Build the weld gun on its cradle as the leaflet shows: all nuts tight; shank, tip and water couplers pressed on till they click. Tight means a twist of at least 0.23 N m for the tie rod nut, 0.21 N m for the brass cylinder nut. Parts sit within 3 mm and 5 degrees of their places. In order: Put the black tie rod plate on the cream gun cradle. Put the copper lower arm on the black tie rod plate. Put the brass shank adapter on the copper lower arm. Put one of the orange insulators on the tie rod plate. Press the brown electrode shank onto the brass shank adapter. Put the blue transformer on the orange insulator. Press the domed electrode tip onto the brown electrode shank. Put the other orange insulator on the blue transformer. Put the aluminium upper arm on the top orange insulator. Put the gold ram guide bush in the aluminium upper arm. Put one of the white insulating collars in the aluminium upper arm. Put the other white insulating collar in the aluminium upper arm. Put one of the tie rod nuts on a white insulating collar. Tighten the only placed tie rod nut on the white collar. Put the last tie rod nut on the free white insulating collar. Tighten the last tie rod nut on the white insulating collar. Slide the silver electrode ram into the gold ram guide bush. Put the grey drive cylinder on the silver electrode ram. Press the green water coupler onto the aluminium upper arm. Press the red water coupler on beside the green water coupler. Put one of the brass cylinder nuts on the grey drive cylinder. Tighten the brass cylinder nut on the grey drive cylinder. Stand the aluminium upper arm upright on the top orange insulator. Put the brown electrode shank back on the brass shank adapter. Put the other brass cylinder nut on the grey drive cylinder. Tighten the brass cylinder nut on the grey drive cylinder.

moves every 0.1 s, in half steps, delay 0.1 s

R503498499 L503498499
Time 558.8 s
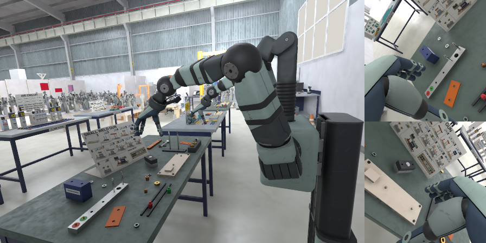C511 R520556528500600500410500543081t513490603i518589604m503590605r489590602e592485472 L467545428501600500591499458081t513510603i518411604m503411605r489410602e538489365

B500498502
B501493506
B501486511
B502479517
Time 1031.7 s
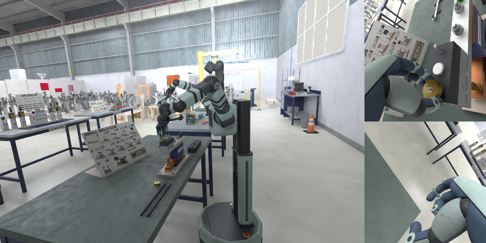C511 R450551699500600500401500516026t513513591i513566591m505537562r492534555e537513710 L470574508500600499536499407022t513479604i520444605m505445604r492464547e539502506

L504500497498604499500e440578471
L505500498498604499500
L505500498499604497500e439544518
L504500497499606497500e441516544
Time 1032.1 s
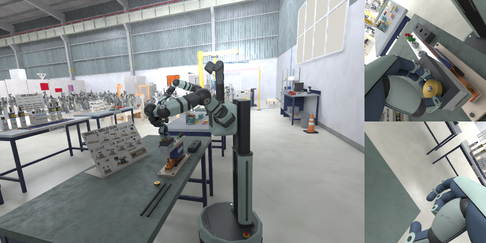C511 R450551699500600500401500516026t513513591i513566591m505537562r492534555e537513710 L470574508500600500458500409022t513478604i520443605m505444605r492464547e526518500

L505500498498606499500e448488566
L504498497498606499500t501490498i499509498e457470584
L504498497496606498500e463466593
L504498497496582498500e474474577
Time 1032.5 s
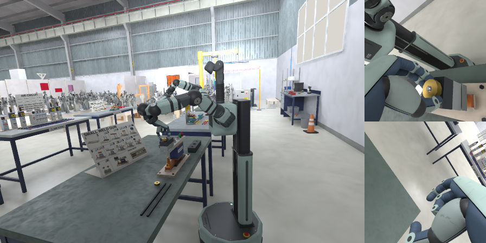C511 R450551700500600500401500516026t513513591i513566591m505537562r492534555e537513710 L471574508500600501406500467022t513478604i520443605m505444605r492464547e516517513

L502498496498538499500
L503498495
hold
hold
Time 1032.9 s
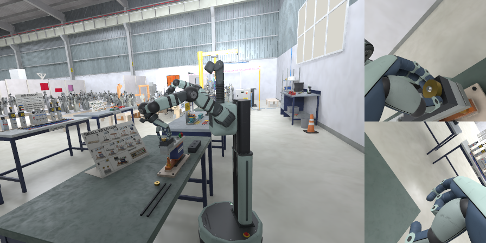C511 R450551700500600500401500516026t513513591i513566591m505537562r492534555e537513710 L471574508501600500400501505022t512478604i520443605m505444605r492464547e513513522

Lt501494499i500504499m500503499
Lt501500500i500499500m500501500
Lm500499500
L502498496500488500500t500501500i500499500
L502498496499452502500m500499500
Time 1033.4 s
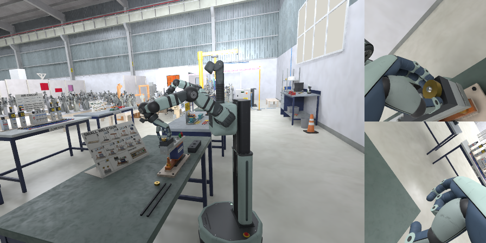C511 R450551700500600500401500516026t513513591i513566591m505537562r492534555e537513710 L471574508501600500400501504025t512479604i520441605m505443605r492464547e513513523

L504500497499414502500t500502500i500499500m500499500
L505500498501396503500t500505500i500495500m500496500
L505500498502394501500m500494500r500501504
L504498500502394501500r500502505
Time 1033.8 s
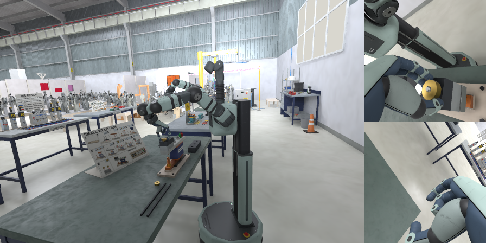C511 R450551699500600500401500516026t513513591i513566591m505537562r492534555e537513710 L471574508500600500418500443031t512482604i520438605m505439605r492464547e518513514

L503498499500394500500t501502500m500498500r500502506
L502500501500394500500r500501504
L504500502499394502500r500501503
L504498502499396502500
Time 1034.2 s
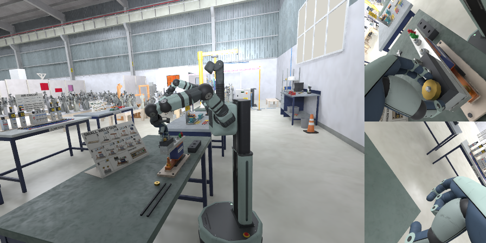C511 R450551699500600500401500516026t513513591i513566591m505537562r492534555e537513710 L471574507501600500484500401036t513485604i520437605m505436605r492466554e531510503

L504498502501400503500r500500501e585490467
L502500501501424503500
L502500501500450500500i500497500
L500498500500462500500i500499500
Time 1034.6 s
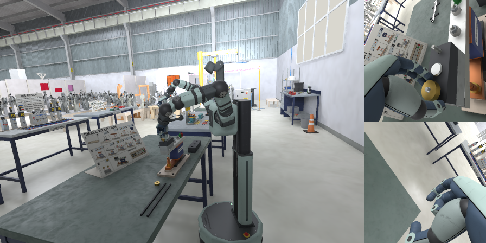C511 R450550699500600500401500516026t513513591i513566591m505537562r492534555e537513710 L471574508501600500547500412036t513485604i520436605m505436605r492466555e549507496

L500498500500464500500
L503500499499464502500i500501500e512470524
L503500499499456502500e496436570
L504496502500430500500
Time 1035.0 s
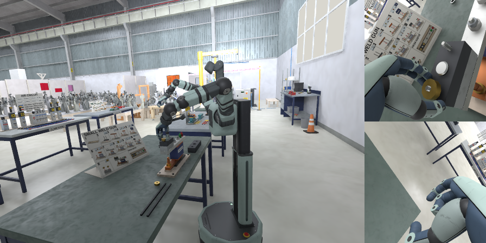C511 R450551699500600500401500516026t513513591i513566591m505537562r492534555e537513710 L471574507501600499570499429036t513485604i520436605m505436605r492466555e554504498

L504496505500404500500
L503496504502394501500e473438644
L502498501502394501500e453458660
L500498500502394501500e451480659
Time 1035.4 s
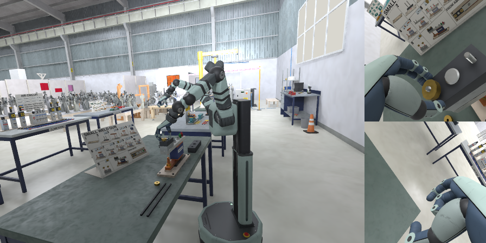C511 R450551699500600500401500516026t513513591i513566591m505537562r492534555e537513710 L471574508501600500600499491036t513485604i520437605m505436605r492466555e551488524

L500500500499394502500
L503500499499394502500
L504498497500394500500
L502498496500394500500e458526568
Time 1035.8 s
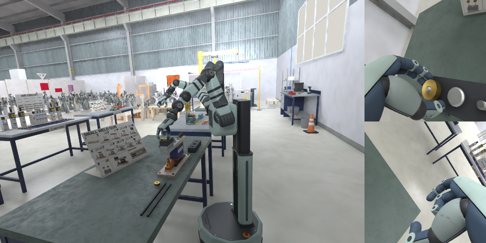C511 R450551700500600500401500516026t513513591i513566591m505537562r492534555e537513710 L471574508501600500576500565036t513485604i520437605m505436605r492466555e542486555

L501500498500392500500e455524526
L500502500501392503500e447526498
L500502500502394501500e437534488
L501502498500394500500
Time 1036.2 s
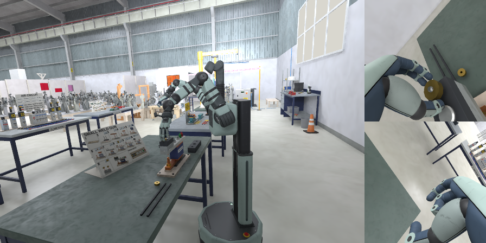C511 R450551699500600500401500516026t513513591i513566591m505537562r492534555e537513710 L471573508500600499506501600035t512484604i520437605m505436605r492466555e533492563

L501500498500392500500
L503500499502394501500
L503500499502408501500
L503500499500448500500
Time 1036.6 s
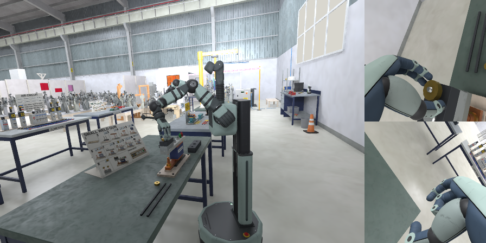C511 R450551700500600500401500516026t513513591i513566591m505537562r492534555e537513710 L471573508500600499433501574036t513485604i520437605m505436605r492466555e518502560

hold
L505498498
hold
hold
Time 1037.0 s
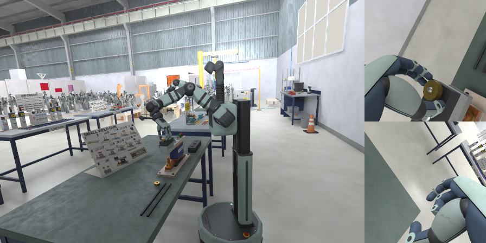C511 R450551700500600500401500516026t513513591i513566591m505537562r492534555e537513710 L471573508500600499423501563036t513485604i520437605m505436605r492466555e513507559

Li500501500
Lt500496500i500504500m500504500
Lt500495500i500505500m500505500
Li500505500m500505500
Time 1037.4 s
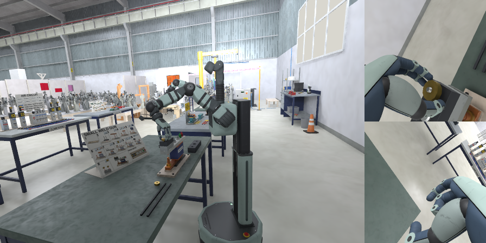C511 R450551699500600500401500516026t513513591i513566591m505537562r492534555e537513710 L471574508501600499423501564032t513483604i520439605m505438605r492466555e513507559

Lt500496500i500505500m500505500
L504500497502508501500t500496500i500505500m500505500
L504502497500544500500t500501500i500501500m500505500
L504502497500584500500t500494499i499504499m500502499
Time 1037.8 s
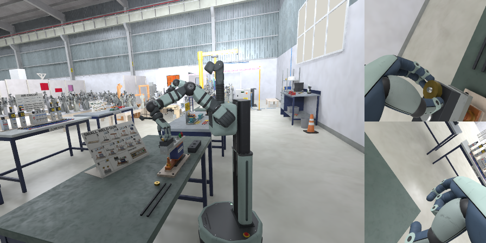C511 R450551699500600500401500516026t513513591i513566591m505537562r492534555e537513710 L471574508500600500427501569024t513480605i520443606m505444605r492466555e514506559

L503500499500604500500t501481494i499509497m500507496r500500498
L503498499500606500500t502475492i498512497m500509496
L503498499500606500500t502476491i498513496m500510496r500500497
L501498498500606500500t502474490i498515495m500511495
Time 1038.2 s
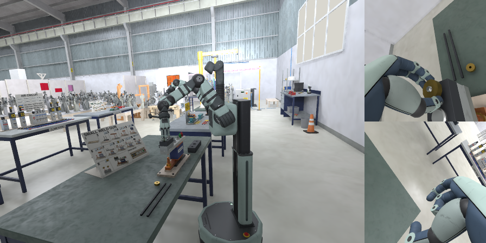C511 R450551700500600500401500516026t513513591i513566591m505537562r492534555e537513710 L471574508501600499495501600021t514478604i520443606m505445605r492466553e528495561

L501498498500608500500t502472488i498517493m499513494r500500498
L503498499502606501500t502471488i498518494m499514494r500500498
L503498499502606501500r500500498
L503498499500606500500i497518494r500500498e546488407
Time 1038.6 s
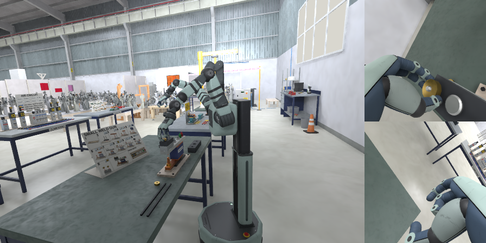C511 R450551699500600500401500516026t513513591i513566591m505537562r492534555e537513710 L471574508501600500569500573020t513477604i520443605m504445605r492466551e542486553

L503498499500608500500e522500419
L503498499500608500500t504471488r500499498e489510443
L502498501500608500500e456522455
L502498501500608500500e444532446
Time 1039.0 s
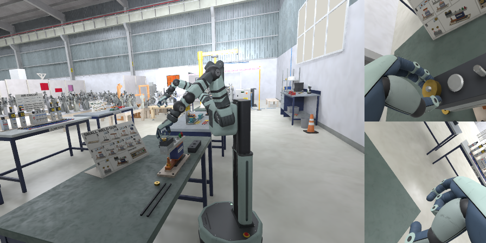C511 R450551699500600500401500516026t513513591i513566591m505537562r492534555e537513710 L471574508501600500600499501020t512477604i519443605m504445605r492466548e547485537

L502498501500608500500
L504498500500608500500t504471487r500499499
L504498502500608500500
L504498502500600500500
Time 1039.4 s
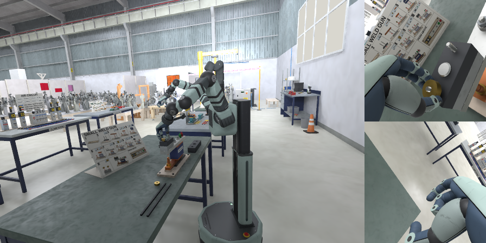C511 R450551699500600500401500516026t513513591i513566591m505537562r492534555e537513710 L471574507501600500569499428020t512477604i519443605m504445605r492465547e538494521

L504498500500562500500
hold
L506498501500502500500
hold
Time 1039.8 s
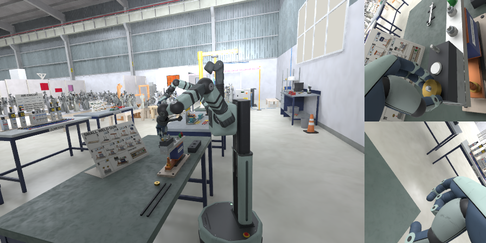C511 R450551699500600500401500516026t513513591i513566591m505537562r492534555e537513710 L470574507500600500537500407020t513477604i519443605m504445605r492464547e533503510

L506498501500506500500
L505498503499534497500
L505498503499566497500t502472488i498519493
L504498500500558500500
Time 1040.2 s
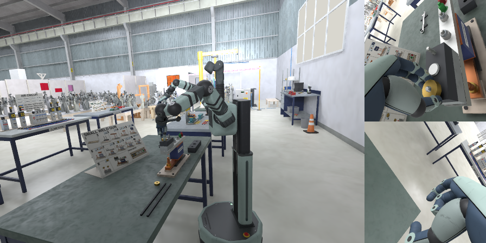C511 R450551699500600500401500516026t513513591i513566591m505537562r492534555e537513710 L471574508501600500519500402020t513477604i519443605m504445605r492464547e532506508

L505498498500526500500
L504498500
hold
hold
